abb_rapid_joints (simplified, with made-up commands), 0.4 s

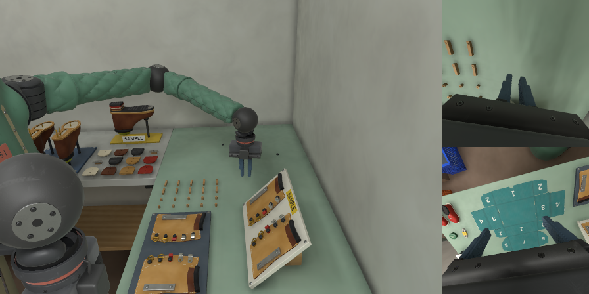R joints 6 105 0 122 106 -87 31, 548 -540 323, 0 0 -100, 0 100 0, 110. L joints 82 53 -92 101 83 -82 -52, 787 301 71, 0 0 -100, 98 -19 0, 15. Torso joints 635. Base. Camera 734 -809 707, -3 90 -43, 100 1 -4
T_ROB_R: MoveAbsJ [6.0,104.8,0.4,122.1,105.8,-87.4,31.0], v10, fine, tool0;
T_ROB_R: g_MoveTo 110.0;
T_ROB_L: MoveAbsJ [81.8,52.5,-92.0,100.6,83.5,-82.2,-52.2], v10, fine, tool0;
T_ROB_L: g_MoveTo 15.5;
Set_torso [635.4];
Set_base [0.0,0.0,0.0];

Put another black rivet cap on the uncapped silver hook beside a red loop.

T_ROB_R: MoveAbsJ [6.1,104.8,0.4,122.0,105.9,-87.5,30.9], v10, fine, tool0;
T_ROB_L: MoveAbsJ [83.0,54.3,-92.5,88.5,85.7,-81.1,-67.7], v400, fine, tool0;
Set_torso [633.5];
